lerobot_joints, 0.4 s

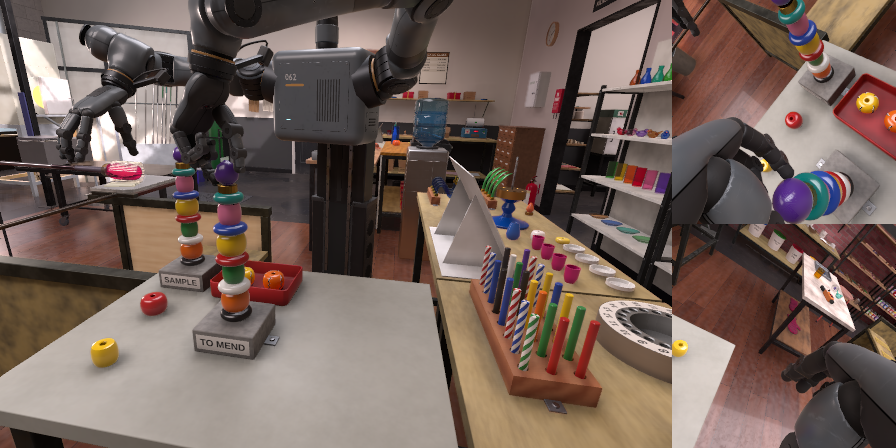R joints 49 87 -43 111 -109 63 -138, 552 -249 308, 0 0 -100, 100 0 0, 96, tips 17 -13 122, 29 106 123, 6 107 125, -18 107 121. L joints 107 52 -112 76 -50 61 123, 589 98 308, 4 41 -91, -7 91 41, 28, tips 17 -16 123, 26 -76 125, 6 -44 75, -13 -40 66. Torso joints 790. Camera 1005 491 401, -86 -40 -31, -43 90 3
{"right_j1.pos": 49.4, "right_j2.pos": 87.2, "right_j3.pos": -42.6, "right_j4.pos": 111.3, "right_j5.pos": -108.7, "right_j6.pos": 63.3, "right_j7.pos": -138.2, "right_grip.pos": 100, "right_thumb_x.pos": 16.8, "right_thumb_y.pos": -12.7, "right_thumb_z.pos": 121.9, "right_index_x.pos": 29.1, "right_index_y.pos": 106.0, "right_index_z.pos": 123.5, "right_middle_x.pos": 5.6, "right_middle_y.pos": 107.0, "right_middle_z.pos": 124.6, "right_ring_x.pos": -18.0, "right_ring_y.pos": 106.8, "right_ring_z.pos": 121.1, "left_j1.pos": 107.0, "left_j2.pos": 51.6, "left_j3.pos": -111.8, "left_j4.pos": 75.8, "left_j5.pos": -50.1, "left_j6.pos": 61.5, "left_j7.pos": 123.2, "left_grip.pos": 29, "left_thumb_x.pos": 16.9, "left_thumb_y.pos": -16.0, "left_thumb_z.pos": 123.3, "left_index_x.pos": 26.2, "left_index_y.pos": -76.5, "left_index_z.pos": 124.6, "left_middle_x.pos": 5.6, "left_middle_y.pos": -43.9, "left_middle_z.pos": 74.9, "left_ring_x.pos": -13.1, "left_ring_y.pos": -40.4, "left_ring_z.pos": 66.4, "t1.pos": 789.7}

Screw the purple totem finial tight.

{"right_j1.pos": 49.4, "right_j2.pos": 87.1, "right_j3.pos": -42.6, "right_j4.pos": 111.3, "right_j5.pos": -108.8, "right_j6.pos": 63.3, "right_j7.pos": -138.2, "right_grip.pos": 100, "right_thumb_x.pos": 16.8, "right_thumb_y.pos": -12.7, "right_thumb_z.pos": 121.9, "right_index_x.pos": 29.1, "right_index_y.pos": 105.9, "right_index_z.pos": 123.5, "right_middle_x.pos": 5.6, "right_middle_y.pos": 107.0, "right_middle_z.pos": 124.6, "right_ring_x.pos": -18.0, "right_ring_y.pos": 106.8, "right_ring_z.pos": 121.1, "left_j1.pos": 112.2, "left_j2.pos": 51.6, "left_j3.pos": -118.4, "left_j4.pos": 78.2, "left_j5.pos": -51.9, "left_j6.pos": 55.5, "left_j7.pos": 153.7, "left_grip.pos": 29, "left_thumb_x.pos": 16.3, "left_thumb_y.pos": -15.5, "left_thumb_z.pos": 123.3, "left_index_x.pos": 25.7, "left_index_y.pos": -75.9, "left_index_z.pos": 124.5, "left_middle_x.pos": 5.6, "left_middle_y.pos": -44.2, "left_middle_z.pos": 74.7, "left_ring_x.pos": -13.3, "left_ring_y.pos": -40.2, "left_ring_z.pos": 66.2, "t1.pos": 789.8}
